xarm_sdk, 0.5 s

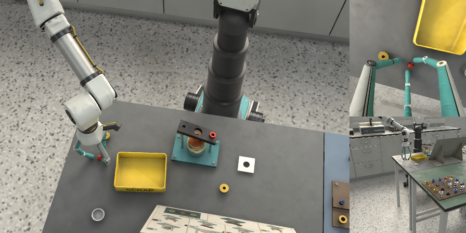R 493 -300 794, 1 1 -100, 100 -1 1, 38, tips 0 -25 199, 22 13 199, -22 12 200. Base. Camera 941 133 2065, -46 -17 -87, -33 94 -1
arm.set_servo_cartesian([493.1, -299.9, 794.1, 179.7, -0.4, 89.6])
arm.set_gripper_position(184)
arm.move_thumb(0.0, -25.0, 199.0)
arm.move_index(22.1, 12.7, 199.5)
arm.move_middle(-22.1, 12.5, 199.8)
base.move(0.0, 0.0, 0.0)

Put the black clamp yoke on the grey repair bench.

arm.set_servo_cartesian([487.0, -312.9, 801.7, 179.7, -0.4, 89.6])
arm.set_gripper_position(186)
arm.move_thumb(0.0, -25.0, 198.9)
arm.move_index(22.7, 13.3, 199.4)
arm.move_middle(-22.2, 12.6, 199.7)
base.move(0.0, -0.1, 0.0)
